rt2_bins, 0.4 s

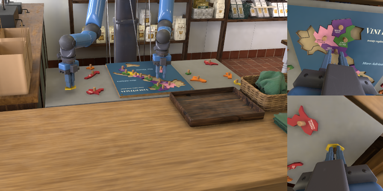R 480 -491 31, 0 0 -100, 55 -84 0, 12. L 524 -1 42, 0 0 -100, -21 -98 0, 26. Base. Camera 2019 -691 719, -84 33 -44, 35 94 4

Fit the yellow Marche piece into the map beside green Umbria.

0 127 169 147 128 129 82 254 129 174 132 128 128 128 153 128 128 128
